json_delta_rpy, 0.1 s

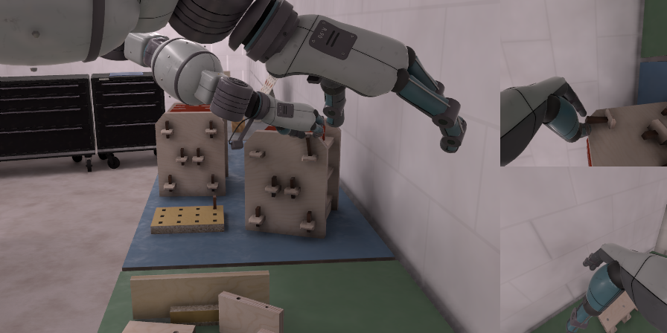R 905 -433 456, 48 51 -72, 73 -69 0, 119, tips 21 -14 152, 34 129 154, 9 130 155. L 940 266 300, 43 77 -48, -90 41 -15, 7, tips 22 -39 153, 24 -78 155, 9 -54 93. Base. Camera 704 -1005 565, 7 96 -26, 100 -7 -1

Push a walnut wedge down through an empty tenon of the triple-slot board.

{"left": {"position": {"x": -2.3, "y": 0.1, "z": 3.6}, "rotation": {"roll": 0.0, "pitch": 0.1, "yaw": 0.2}, "grip": 0.00, "thumb": {"thumb_x": 0.0, "thumb_y": -1.0, "thumb_z": 0.0}}}
